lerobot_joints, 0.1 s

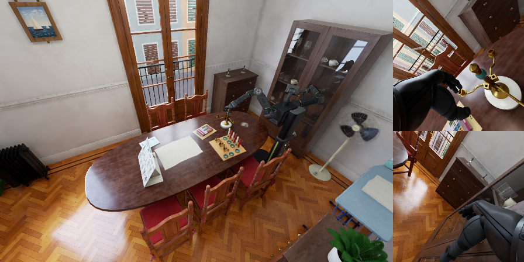R joints 59 134 -67 90 -43 61 133, 215 -645 342, 0 0 -100, 100 0 0, 81, tips 13 -10 103, 18 89 104, 3 90 105, -11 90 102, -24 88 86. L joints 139 7 128 100 -97 -51 -110, 482 484 290, 2 9 -100, -99 15 0, 40, tips 13 -13 104, 20 -66 105, 5 -65 105, -8 -34 55, -18 -33 50. Torso joints 705. Base. Camera -795 1778 1497, 63 -41 -66, -52 -85 3
{"right_j1.pos": 58.5, "right_j2.pos": 134.0, "right_j3.pos": -67.4, "right_j4.pos": 90.2, "right_j5.pos": -42.7, "right_j6.pos": 61.5, "right_j7.pos": 133.3, "right_grip.pos": 100, "right_thumb_x.pos": 12.5, "right_thumb_y.pos": -10.4, "right_thumb_z.pos": 103.3, "right_index_x.pos": 17.8, "right_index_y.pos": 89.0, "right_index_z.pos": 104.3, "right_middle_x.pos": 3.3, "right_middle_y.pos": 89.6, "right_middle_z.pos": 105.3, "right_ring_x.pos": -10.5, "right_ring_y.pos": 89.9, "right_ring_z.pos": 102.2, "right_little_x.pos": -23.6, "right_little_y.pos": 87.9, "right_little_z.pos": 85.7, "left_j1.pos": 139.2, "left_j2.pos": 7.0, "left_j3.pos": 127.9, "left_j4.pos": 100.0, "left_j5.pos": -97.1, "left_j6.pos": -50.9, "left_j7.pos": -110.0, "left_grip.pos": 49, "left_thumb_x.pos": 12.9, "left_thumb_y.pos": -13.3, "left_thumb_z.pos": 104.2, "left_index_x.pos": 20.1, "left_index_y.pos": -65.7, "left_index_z.pos": 105.1, "left_middle_x.pos": 5.2, "left_middle_y.pos": -65.3, "left_middle_z.pos": 105.1, "left_ring_x.pos": -8.4, "left_ring_y.pos": -34.1, "left_ring_z.pos": 55.1, "left_little_x.pos": -18.2, "left_little_y.pos": -32.9, "left_little_z.pos": 49.9, "t1.pos": 704.6, "forward.pos": 0.0, "left.pos": 0.0, "turn_left.pos": 0.0}

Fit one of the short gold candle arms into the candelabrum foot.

{"right_j1.pos": 58.5, "right_j2.pos": 134.0, "right_j3.pos": -67.4, "right_j4.pos": 90.2, "right_j5.pos": -42.7, "right_j6.pos": 61.4, "right_j7.pos": 133.3, "right_grip.pos": 100, "right_thumb_x.pos": 12.5, "right_thumb_y.pos": -10.3, "right_thumb_z.pos": 103.3, "right_index_x.pos": 17.8, "right_index_y.pos": 89.0, "right_index_z.pos": 104.3, "right_middle_x.pos": 3.3, "right_middle_y.pos": 89.6, "right_middle_z.pos": 105.3, "right_ring_x.pos": -10.6, "right_ring_y.pos": 89.9, "right_ring_z.pos": 102.2, "right_little_x.pos": -23.6, "right_little_y.pos": 87.8, "right_little_z.pos": 85.8, "left_j1.pos": 135.9, "left_j2.pos": 11.2, "left_j3.pos": 124.3, "left_j4.pos": 102.0, "left_j5.pos": -89.5, "left_j6.pos": -43.5, "left_j7.pos": -105.6, "left_grip.pos": 49, "left_thumb_x.pos": 12.1, "left_thumb_y.pos": -13.3, "left_thumb_z.pos": 104.3, "left_index_x.pos": 20.4, "left_index_y.pos": -65.2, "left_index_z.pos": 105.1, "left_middle_x.pos": 5.2, "left_middle_y.pos": -65.3, "left_middle_z.pos": 105.1, "left_ring_x.pos": -8.4, "left_ring_y.pos": -34.1, "left_ring_z.pos": 54.3, "left_little_x.pos": -18.0, "left_little_y.pos": -32.9, "left_little_z.pos": 49.9, "t1.pos": 704.6, "forward.pos": 0.0, "left.pos": 0.0, "turn_left.pos": 0.0}
